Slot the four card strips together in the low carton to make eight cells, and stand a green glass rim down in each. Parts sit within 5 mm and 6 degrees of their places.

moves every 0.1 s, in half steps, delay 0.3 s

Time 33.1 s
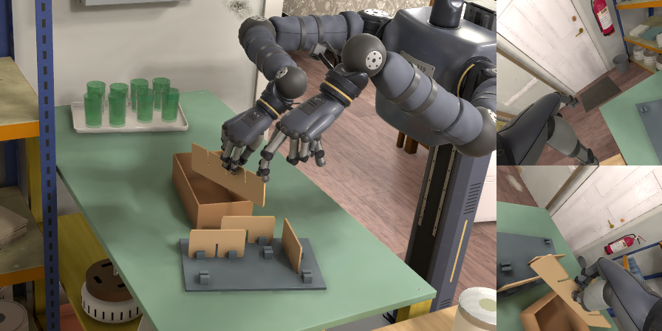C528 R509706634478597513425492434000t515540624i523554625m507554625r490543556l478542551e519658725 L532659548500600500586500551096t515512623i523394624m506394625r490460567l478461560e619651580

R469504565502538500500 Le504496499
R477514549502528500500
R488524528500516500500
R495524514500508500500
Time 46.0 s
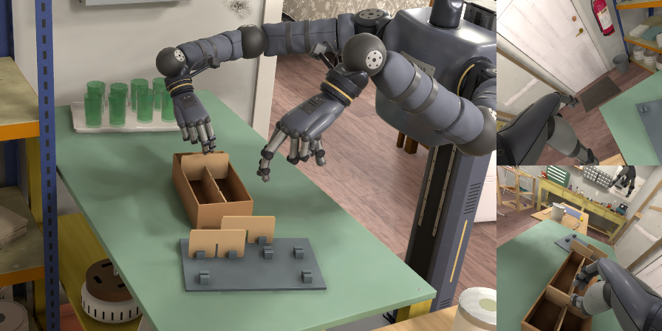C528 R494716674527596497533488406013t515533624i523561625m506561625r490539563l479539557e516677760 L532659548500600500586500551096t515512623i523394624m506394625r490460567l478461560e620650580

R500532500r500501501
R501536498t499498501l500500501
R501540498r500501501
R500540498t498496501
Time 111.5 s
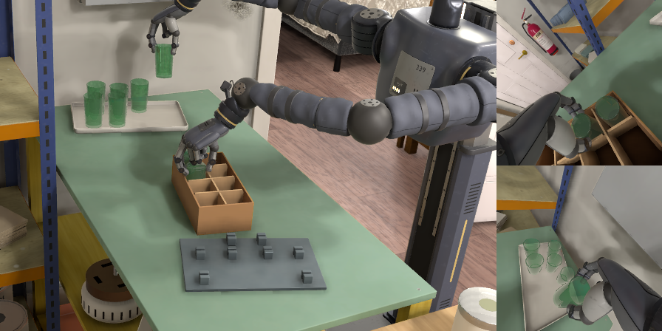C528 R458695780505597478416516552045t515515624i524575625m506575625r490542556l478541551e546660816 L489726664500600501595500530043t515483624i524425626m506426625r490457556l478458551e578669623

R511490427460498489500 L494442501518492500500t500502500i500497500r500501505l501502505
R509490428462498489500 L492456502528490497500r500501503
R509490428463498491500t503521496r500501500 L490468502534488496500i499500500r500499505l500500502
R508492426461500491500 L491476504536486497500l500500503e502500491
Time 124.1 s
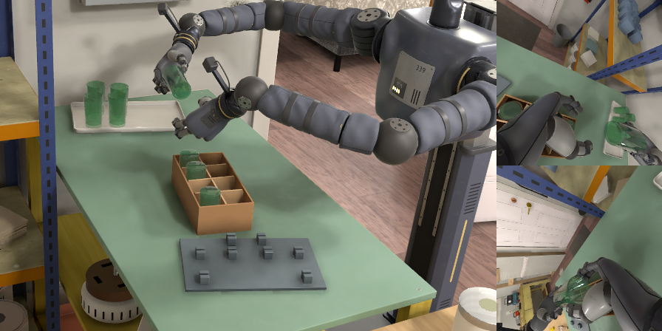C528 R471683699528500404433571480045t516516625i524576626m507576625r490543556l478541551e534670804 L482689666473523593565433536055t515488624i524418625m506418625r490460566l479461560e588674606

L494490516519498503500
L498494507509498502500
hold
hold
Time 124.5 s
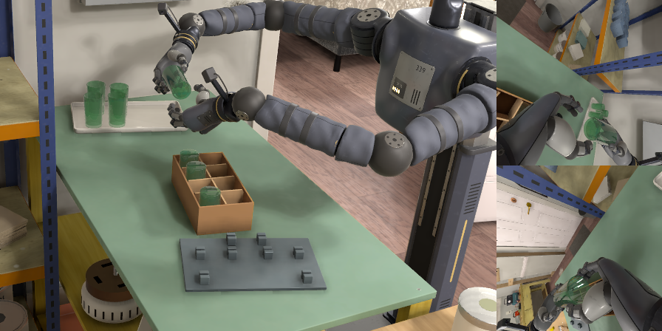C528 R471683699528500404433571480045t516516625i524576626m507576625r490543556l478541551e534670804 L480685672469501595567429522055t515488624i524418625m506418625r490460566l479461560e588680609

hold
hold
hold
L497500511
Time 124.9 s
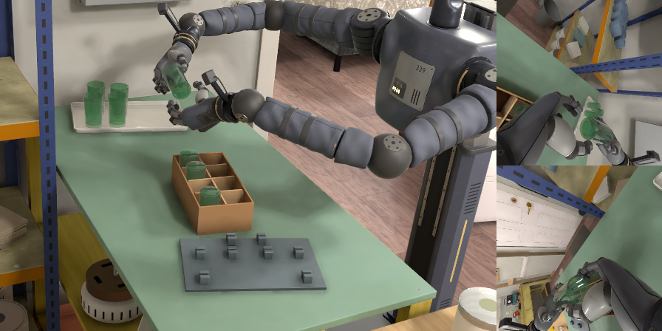C528 R471683699528500404433571480045t516516625i524576626m507576625r490543556l478541551e534670804 L479684673469497595568429520055t515488624i524418625m506418625r490460566l479461560e588681609

Rt501521496 L493498522
L488498534
L486498536t500496500i500504500m500504500
L490500527t500495500i500505500m500505500
L497500511t500495500i500505500m500505500
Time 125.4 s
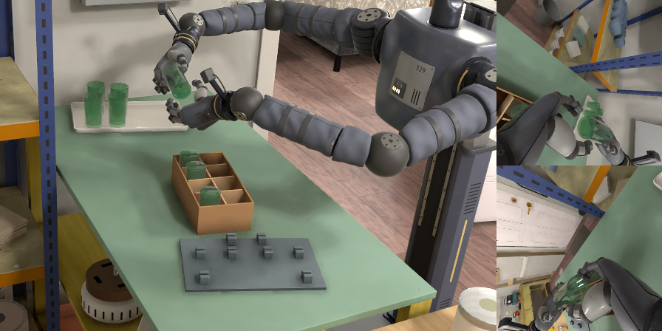C528 R471683699528500404433571480045t516516625i524576626m507576625r490543556l478541551e534670804 L478684677469497595568429520055t515488624i524418625m506418625r490460566l479461560e586681612

L500500502t500496500i500505500m500505500
Lt500496500i500505500m500505500
L500498500t501500500i500505500m500505500
Li500501500m500501500
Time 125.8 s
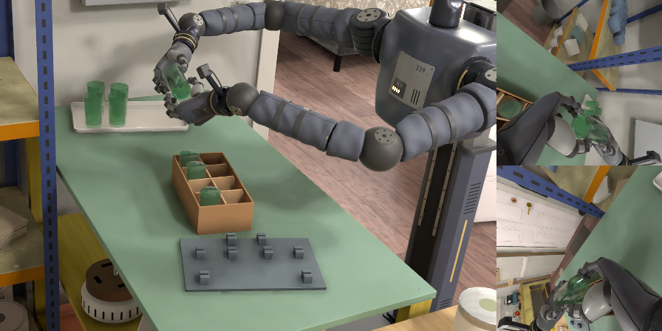C528 R471683699528500404433571480045t516516625i524576626m507576625r490543556l478541551e534670804 L476684680469497595568429520045t515484625i524423625m506424625r490460566l479461560e584680615

Lt501491499i499503500m500503499r500500499l500500499
Rt500516498i499491499m500493499 Lt501482497i499506499m500506498r500500497l500500497
Rt500506500i500497500m500497500 Lt501478495i499509498m500509497
R500500502t500499500i500501500m500501500 Lt501480496i499510498r500500497l501500497
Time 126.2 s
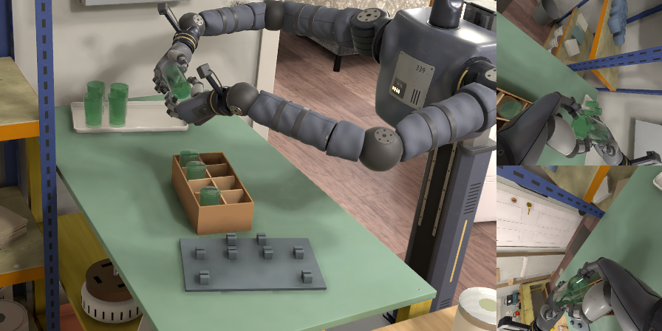C528 R471683699528500404433571480045t516516625i524576626m507576625r490543556l478541551e534670804 L476684680469497595568429520043t515484625i524426626m506426626r490460566l479461560e584680615

Rt500498500i500502500m500502500 Lt501480496i499512498m499511497r500500497l501499498
R499498504t500497500i500503500m500503500 L501500498l501499498
R496498517t500496500i500504500m500504500 L503500489r500500497l500500498
R489500532502500501500t500493500i500508500m500508500r500498504l500500503 L507502480498502500500
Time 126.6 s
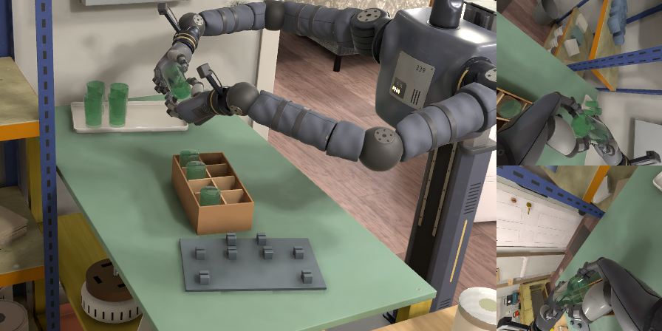C528 R471683699528500404433571480048t516514625i524578626m507577625r490543556l478541551e534670804 L476684680469497595568429520040t515481624i524426625m506426625r490460562l479461556e584680615

R480506544514502505500t500495500i500506500m500506500l500499503 L512502474487504499500t502479495m500510497r500499497l500500498
R471512548527502508500r500498507l501498506 L512502472475506498500e503466481
R467516549535502508500r500500504l500499504 L512502474466506496500e502450481
R464518548537500509500t499500500r500500502l500500503 L513504476462506495500r499499498l500499498
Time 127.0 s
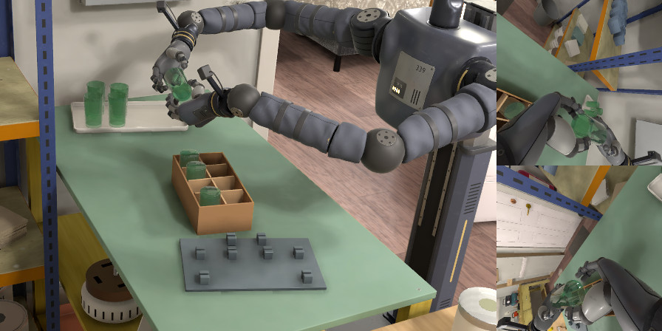C528 R468684705528505404431571483062t516508625i524585626m507585625r490542559l478541553e535669806 L478684677470501595568430522039t514481624i524427626m506427625r490460559l479460554e586680613

R464520546537500509500r500500502l500500502 L513504478462508495500
R466520546539502509500 L513504478462508495500
R466520546539502509500r500500502 L511504479462508495500r500498499l500499499
R466518546538502511500r500500502l501500501 L511504479460508496500
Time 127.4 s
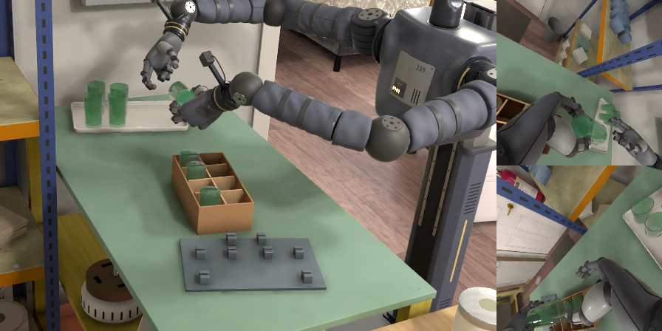C528 R460689716526531409427568502064t515507625i524586626m507585625r490541563l478540557e534666804 L481686672475527593567436537039t514481624i524427626m506427625r490459556l478459552e585670610

R467520543538502511500 L512504481460508496500
R467520543539502509500r500499501e485486481 L514504480462508497500
R465520544539502509500l500499501e485482481 L514504480462508497500
R465520544540502511500 L513504478462506495500
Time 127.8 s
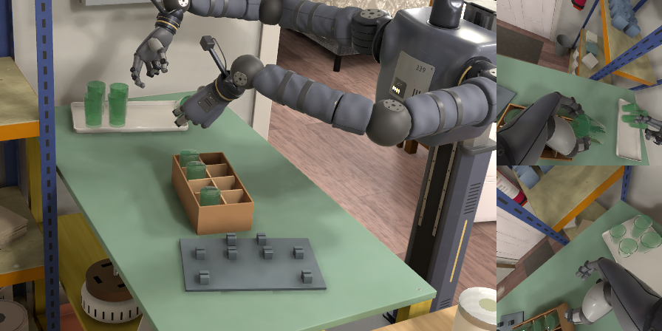C528 R453694726521558421422559522064t515507625i524586626m507585625r490541565l479540559e531665801 L483688666482554582568446550039t514481624i524427626m506427625r490457556l478458551e584661610

R467522543540502511500 L512506481462506495500
R467522543537502509500 L512506483462508495500e497462513
R465522544537502509500 L513508485462508495500
R467522541539502509500 L512506483462508495500
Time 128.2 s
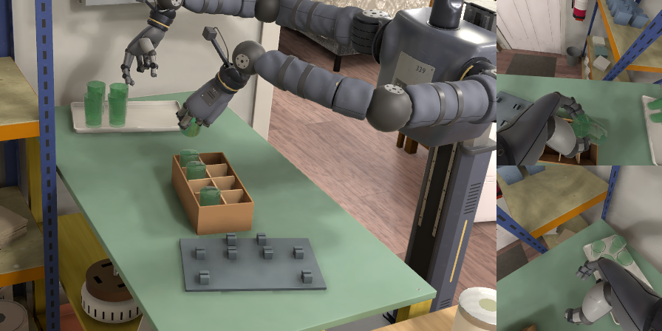C528 R445700737516579441419544538064t515507625i524586626m507586625r490540566l479539560e528662796 L486690661487575565569460560039t515481624i524427626m506427625r490457556l478458551e583654612

R467522541540502511500 L512506483462508495500
R467524541538500511500 L512506481462508495500
R467524543537500509500 L512508483460506496500
R467524543537502509500 L515508484460506496500
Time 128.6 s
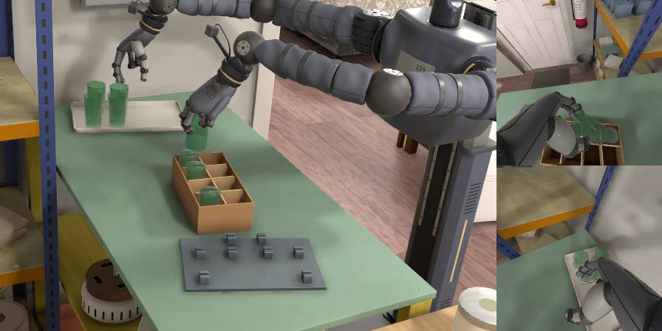C528 R437705747509594466417526549064t515507625i524586626m507586625r490540566l479539560e525661791 L489693657494591541572475565039t515481624i524427626m506427625r490457556l478458551e582647616

R470530536535502510500 L513508485462508497500
R475534531529502507500 L512512483466508496500e495500512
R485536516517500504500 L509524487474506496500e493522506
R495536505507500502500 L505536495485502498500e492538502
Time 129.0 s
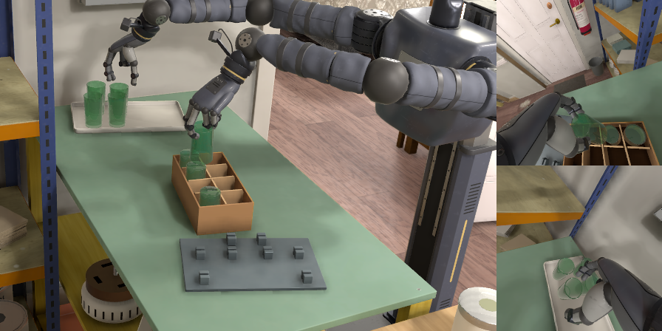C528 R431710756503599489416508554064t515507625i524586626m507586625r490540566l479539560e522661787 L492694653498599517574490566039t515481624i524427626m506427625r490457556l478458551e581644619

R500522500 L501530498494500499500e497534497
L502516500e499522496
R502500501 Le498514499
L502500500
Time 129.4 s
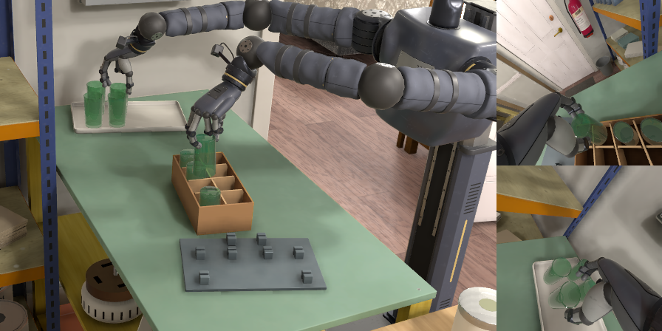C528 R428718759500600500416500554064t515507625i524586626m507586625r490540566l479539560e521664783 L493701650500600500576500565039t515481624i524427626m506427625r490457556l478458551e580649620

hold
hold
R502510500 L502508493509500504500
R502522500 L507518486518500508500
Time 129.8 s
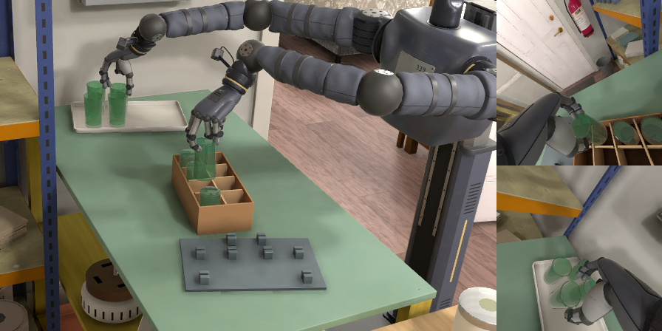C528 R428718760500600500416500554064t515507625i524586626m507586625r490540566l479539560e521664784 L493701649500600500576500565039t515481624i524427626m506427625r490457556l478458551e580651620

R501534498 L507526480523500511500
R499538496t500502500i500497500m500496500 L507530480523500511500
R500528500t500503500m500495500 L505524486514500507500
R500512500i500497500m500495500 L502516493505500503500
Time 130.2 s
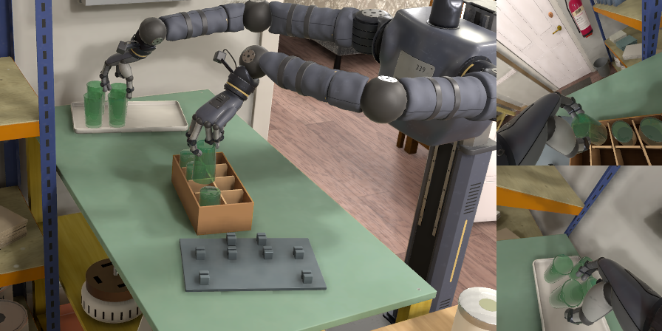C528 R428723760500600500416500554064t515507625i524586626m507586625r490540566l479539560e521666783 L494705648495599511576497565039t515481624i524427626m506427625r490457556l478458551e583655613

Rt500503500i500496500m500495500 L501508498
Rt500503500i500496500m500495500
Rt500503500i500496500m500495500 L500502500495500497500
Rt500504500i500494500m500495500 L498504509489500497500
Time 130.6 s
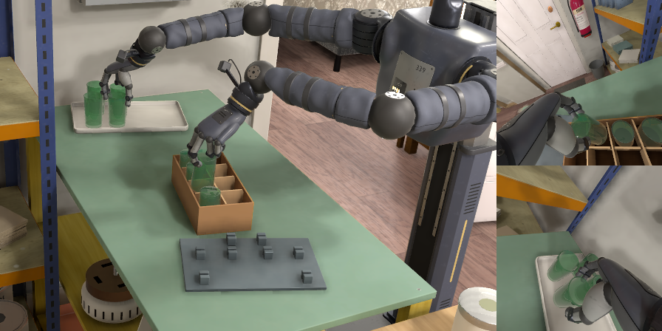C528 R428727759500600500416500555056t515510625i524582626m507580626r490540566l479539560e521668783 L494709646492598517576495564039t515481624i524427626m506427625r490457556l478458551e586658608

Rm500499500 L496504517483500496500
R500500502t500499500i500494500 L495504522480500495500e474484544
Rt500503499i500497499m500497499 L496502516484500494500
Rt501512498i499494498m500493498r500500498l500501498 L498500509489500497500
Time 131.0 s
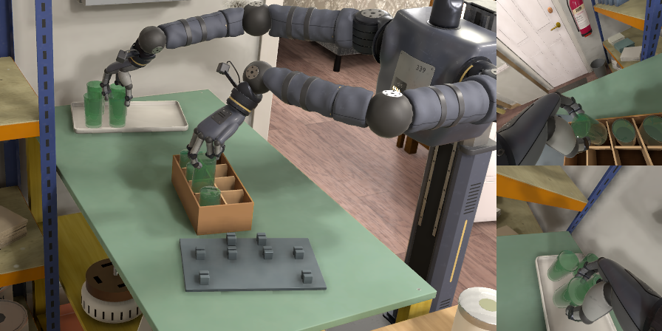C528 R428727759500600500416500555049t515512625i524576626m507576626r490540566l479539560e521668783 L494710647494599510576498565039t515481624i524427626m506427625r490457556l478458551e583657612

Rt501521497i499492498m499491497r500500497l501500497
Rt501522497i499491499m499490498r500500497l501500497 L500500500
Rt501522497i499489499m500489498r500500497l501501497 Lt503480496i498512497
Ri499489498m500489497r500500497l501500497
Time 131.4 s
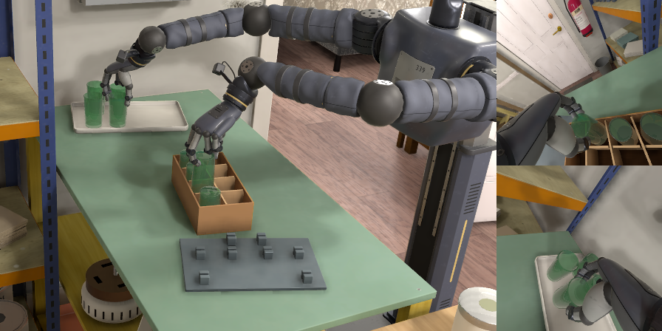C528 R428727760500600500416500555046t515513624i524574625m506574625r490540564l479539558e521668783 L493710649497600501576501565039t515481624i524427626m506427625r490457556l478458551e580655617

Rr500500497l500500498
Rr500500497l500500498
R500496500 L500510500
R500490500r500501498l500501498 L500530500
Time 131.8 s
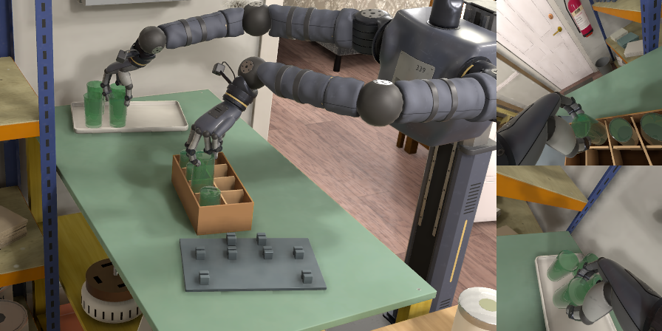C528 R428727760500600500416500555045t515513624i524574625m506574625r490540560l479539555e521668783 L493710649497600501576501565039t516481624i524427625m506427625r490457556l478458551e580656617

R500476500 L500550500
R502456500 L502564500t501479496m501509498
R502430500r499501499l500501499e502470508 L502560500
R502402500e499460504 L502540500
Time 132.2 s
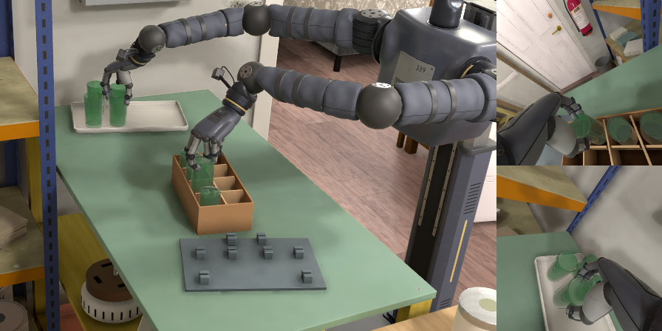C528 R428724760500600500416500554045t515513624i524574625m506574625r491540558l479540553e521667783 L493716649497600502576501565039t516481624i524427625m506427625r490457556l478458551e580659618

R503396495498500499500e502460500 L502518500
R508406490494498499500r500501499l500501499 L502506500
R516430480483498498500 L500502500t500489498i499506499m500505499
R525458469472496497500 L500500500t500501500i500501500m500501500
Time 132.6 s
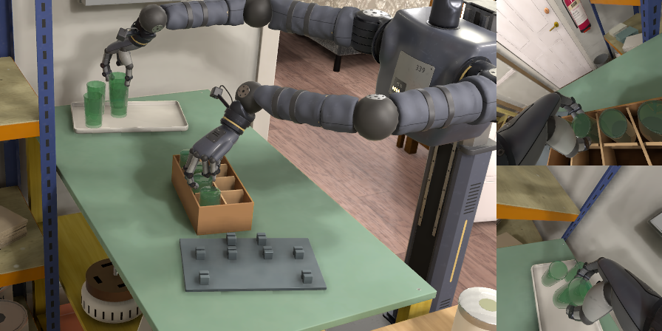C528 R428706759500600499416501555045t515513624i524574625m506574625r490541557l478541552e521660784 L493725649497600502576501565039t515482625i524427625m507427625r490457556l478458551e580664618

R530478462466494496500 Lt500502500i500498500m500498500
R533486457462494495500 Lt500502500i500497500m500497500
R535488456462494495500 L502486500t500503500i500496500m500496500
R536488456462494495500 L500458500t500506500i500493500m500492500r500501502l500501501e500472498
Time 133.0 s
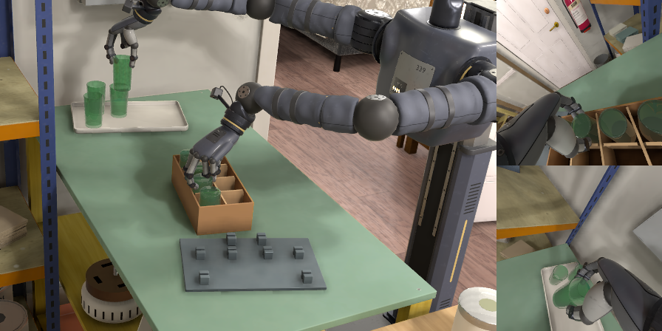C528 R432696754502599485415510552045t515513624i524574625m506574625r490542556l478542551e522657787 L493725649497600502576501565042t515483625i524426625m507427626r490457556l478458551e580664618

R536488456460492496500 L499440502506498501500t500504500r500502506l501503503e502468493
R535490456460492496500 L496444509519496502500m500496500r500501504l500501504e505480488
R535490456460494496500 L493456512530496503500r500503504l500501503e508490484
R534490454462494495500e517506527 L489468513536494503500r500501505l501501506
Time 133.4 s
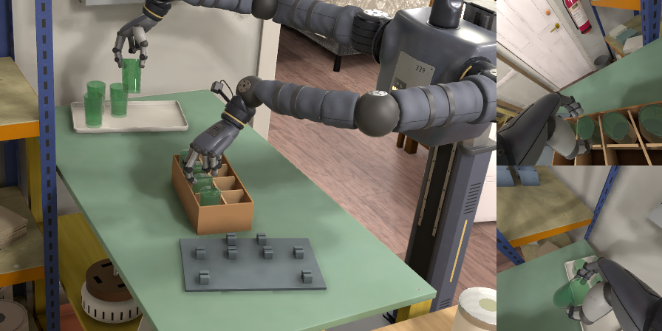C528 R441693742507589454413528541045t515513624i524574625m506574625r490542556l478542551e527660795 L493718649497600503576501565054t515488625i524419626m507419626r490458558l478459552e580660618

R534490454462492495500 L487474515538494503500
R534490454460492496500 L487474515540494503500m499500500r500499503
R534492454460494496500 L490476517540492504500r500500502
R534490454462494495500 L488476517538492505500r500500501
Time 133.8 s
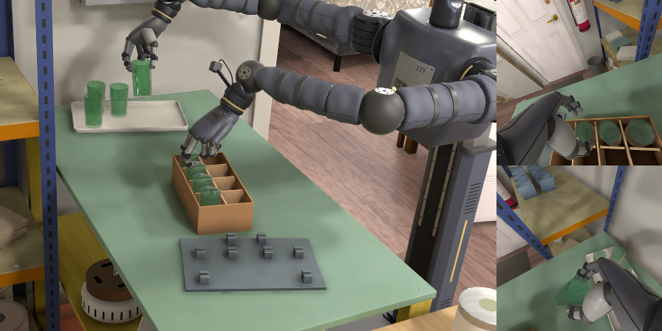C528 R448690731513572431413541526045t515513624i524574625m506574625r490542556l478542551e531661801 L491710653494596527573486566056t515489624i524418625m507418626r490460564l479461558e582659614

R534492454462494495500 L487476515538494505500
R534492453460494496500 L488476517540494503500
R536494452460494496500 L490476517540494503500
R536494452462492497500 L488478519538492505500
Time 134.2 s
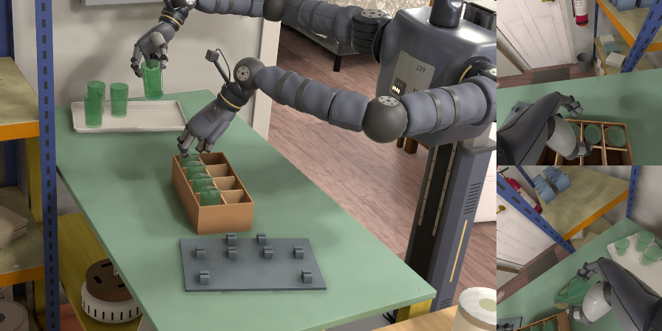C528 R456688720519548415413549509045t515513624i524574625m506574625r490542556l478542551e535664805 L488705658489584553571469563056t515489624i524418625m506418626r490460566l479461559e583664612

R536494452462492497500 L488478517538492505500
R535492450460494496500t503522496i498490498r500501499 L490480517538494505500
R530494455464494495500 L490480517538494505500
R522494466472496497500 L488478519540494503500
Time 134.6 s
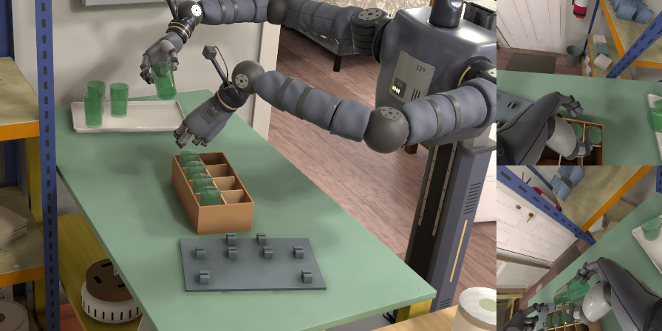C528 R463686711524525406415551492045t515513624i524574625m506574625r490542556l478542551e536666807 L485700663484568572569455557056t515489624i524418625m506418626r490460566l479461559e584667611

R515496478483498498500 L489478521540494503500e503526503
R508498490491498498500 L489480521538492505500e504526501
L489478521538492505500
L489480521538494503500
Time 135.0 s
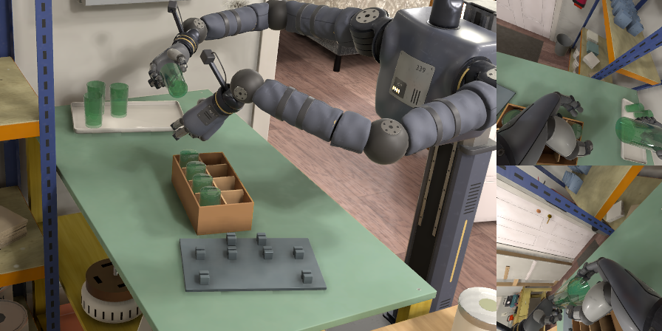C528 R469684702527501404417550477045t515513624i524574625m506574625r490543556l478542551e537671807 L482693668478540589568441543056t515489624i524418625m506418626r490460566l479461559e585675611

L489480521538494503500
L489480521538494505500
L490482519534494504500
Rt501522496 L495488512523496502500
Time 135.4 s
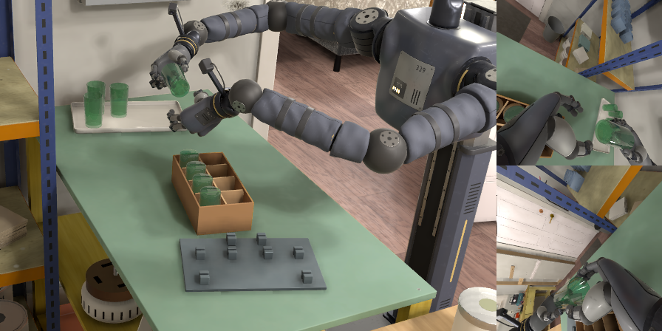C528 R469683702528500404417550476045t515513624i524574625m506574625r490543556l478542551e537671807 L479688672473513595568432529056t515489624i524418625m506418626r490460566l479461559e586682613

L498494507511498501500
L501498504504498501500
hold
L502500500500500500500
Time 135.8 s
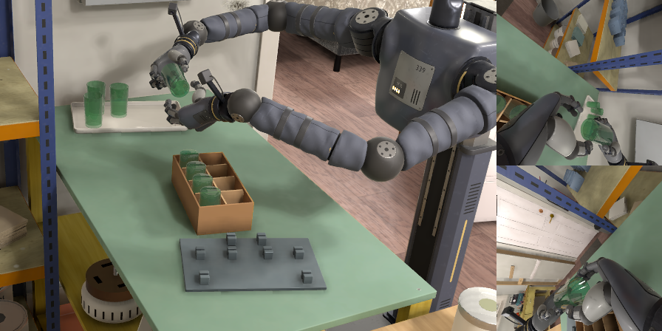C528 R469683702528500404417550476045t515513624i524574625m506574625r490543556l478542551e537671807 L477685675470496595568429519056t515489624i524418625m506418626r490460566l479461559e586687615

hold
L497500505
L496498516
L493498529500502500500
L489498538
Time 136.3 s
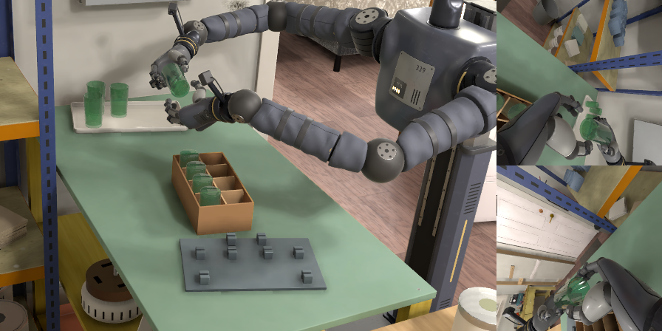C528 R469683702528500404417550476045t515513624i524574625m506574625r490543556l478542551e537671807 L478685676469495595568429518056t515489624i524418625m506418626r490460566l479461559e586687616

L490498533t500495500i500505500m500505500e486486518
L495498520e493486506
L499498506t500495500i500505500m500505500e498492499
Lt500496500i500505500m500506500
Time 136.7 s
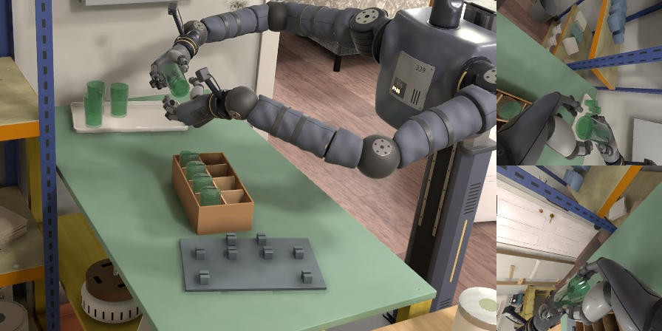C528 R469683702528500404417550476045t515513624i524574625m506574625r490543556l478542551e537671807 L476684681470495595569429518056t515489624i524418625m506418626r490460566l479461559e584686619

Lt500496500i500505500m500506500
Lt500501500i500506500m500506500
Rt500522496 Lt500497499i499502499m500502499
Lt501488498i499504499m500504498r500500498l500499498
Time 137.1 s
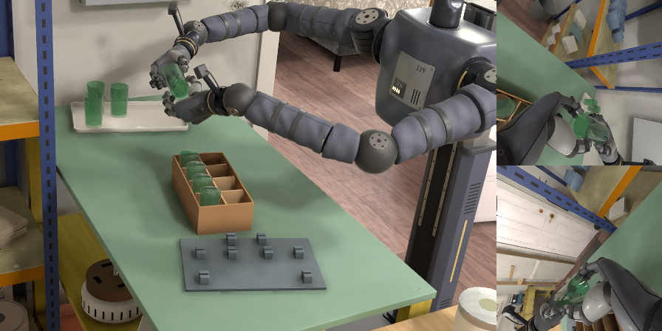C528 R469683702528500404417550476045t515513624i524574625m506574625r490543556l478542551e537671807 L475684684470495595569429518045t515484625i524424626m506424626r490460566l479461559e583684620

Rt500511499i499495499m500495499 Lt501479496i499507498m500507497r500500497l500500497
R500500502t501500500i500500501m500499500 Lt502478496i499509498m500509497r500500497
Rt501498500i500502500m500501500 Li499511498m500510497r500500497l501500497
Rt501498500i500503500m500502500 Lr500500497
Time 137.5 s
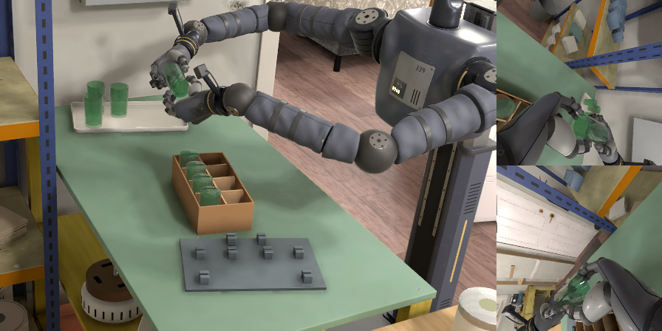C528 R469683702528500404417550476046t514513624i524574625m506574625r490543556l478542551e537671807 L475684684470495595568429518041t515483624i524426625m506426625r490460565l479461558e583684620

R498498509t500497500i500504500m500504500 L502500493r500500497l501499498
R492498525500500502500t500494500i500509500m500510500r500499502l500499501 L506500484r500500497l500499498
R485502539506496507500t500496500i500509500m500510500r500498506l501497503 L510500481495506503500
R480506544514490513500t500499500m500506500r500499504l500499504 L511500487486514510500r500499497l500500498
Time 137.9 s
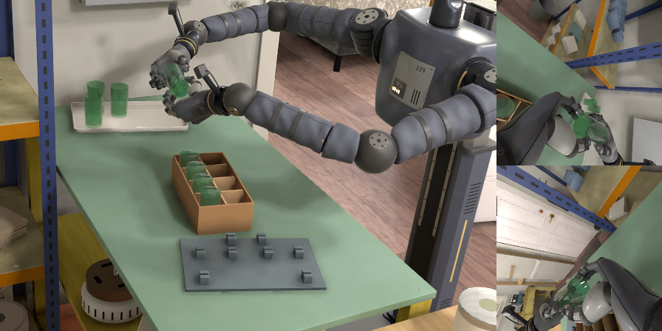C528 R469683702528500404417550476051t515511624i524577626m506576625r490543556l478542551e537671807 L475684684470495595568429518040t515482624i524426625m506427625r490460561l479461555e583684619

R474510546521486519500r500499503l500499503e495490495 L511502493479518514500
R472512544524486523500r500499505l501499505 L510504500475520514500l500499498
R474512544525484525500 L511504501473522517500
R475514541527484524500r500500504l501500504 L511502503471524517500r499499499
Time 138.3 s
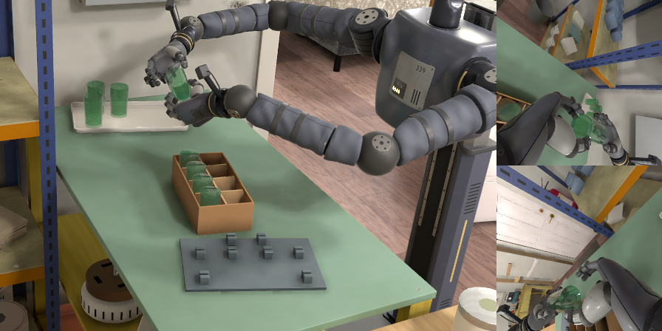C528 R466685710532508406415546475064t515507624i524586626m506586625r490541560l478540554e537670807 L477685680476501597573434518040t515482624i524426625m506427625r490460558l479460553e584684618

R473514542527484526500l500500502 L511502501471524517500e492472502
R473514542527484526500r500500501 L511502503473524517500e494468499
R475514541527484524500 L513504503473522517500r500498499l500499500e493470498
R475514541527484524500 L513502503473522517500e491466498
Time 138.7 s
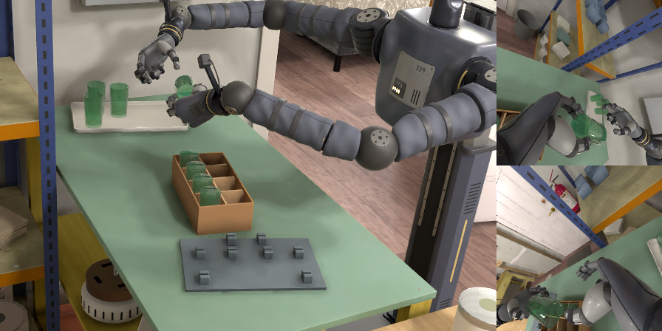C528 R460688719538529412411537473064t515507624i524586626m506586625r490540565l479539559e535670805 L480686681490516598582445518040t515482624i524426625m506427625r490459557l479459551e582681619

R475514539525482525500 L513502503473522517500e491464498
R475514541525484525500 L513502503473522517500e493462498
R475514539527484524500 L514502505473524517500e496460499
R475514541527484524500 L513502503471524515500e495458503
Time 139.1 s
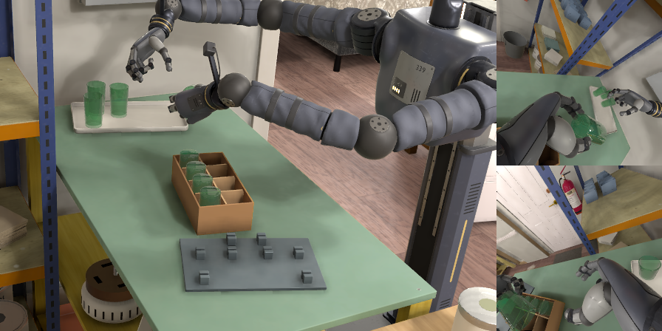C528 R454693730541555427409524467064t514507624i524586626m506586625r490540566l479539560e531669800 L483688681504538592591461512040t515482624i524426625m506427625r490457556l478458551e581672619

R477514539527484524500 L514502505471522515500e493456504
R477516541527484526500 L512502505473522517500e497460503
R477516541525484527500 L514504505473522517500e499472502
R477516541525484525500 L514504507473522517500e500478502
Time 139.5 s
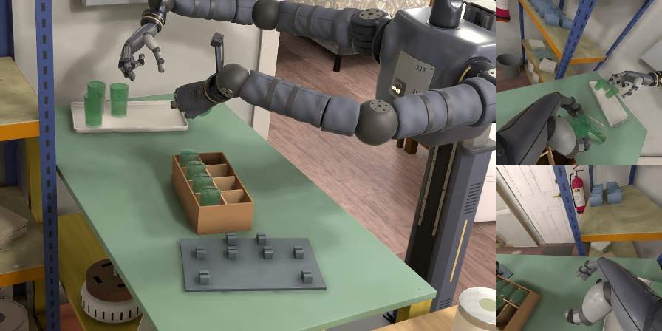C528 R448697739537575445410514459064t514507624i524586626m506586625r490540566l479539560e528667796 L486689682514558581597474502040t515482624i524426625m506427625r490457556l478458551e580664619

R477516539527484524500 L514504507473524517500
R477516539527484526500 L514502505473524517500
R479518540527484526500 L516504504473522517500
R479516540527484524500 L516502506473522517500
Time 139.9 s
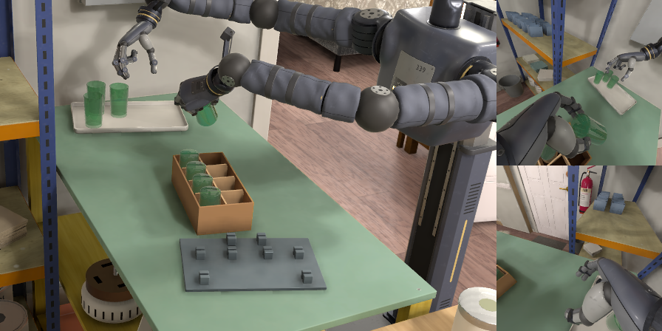C528 R443701749527590464413506450064t514507624i524586626m506586625r490540566l479539560e527666794 L489691683517574565598486490040t515482624i524426625m506427625r490457556l478458551e579658620

R479516540525484525500 L516504506473522517500
R479518538525484525500 L516506506473522515500
R479520540527484524500 L516504506473524515500
R479520540527484524500 L516504506471524517500
